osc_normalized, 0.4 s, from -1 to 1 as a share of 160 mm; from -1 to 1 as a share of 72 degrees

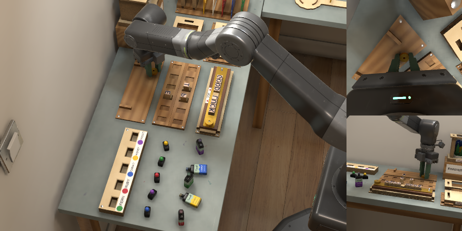R 754 -218 14, 0 0 -100, -54 -84 0, 24. Camera 250 849 1432, 22 -53 -82, -93 -36 -2

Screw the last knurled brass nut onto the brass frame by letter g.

[-0.051, -0.016, 0.269, 0.001, 0.002, 0.174, 1.00]
